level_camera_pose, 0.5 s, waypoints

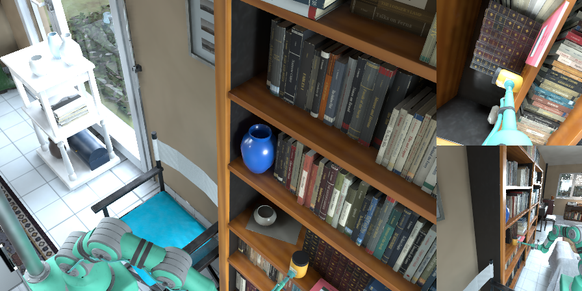R 262 1437 824, 69 -1 72, 39 84 -36, 0. Camera 2264, -1 68 73, 100 1 0
R565859456569499572539584464000

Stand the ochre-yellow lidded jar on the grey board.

R568859459570499572539584463000
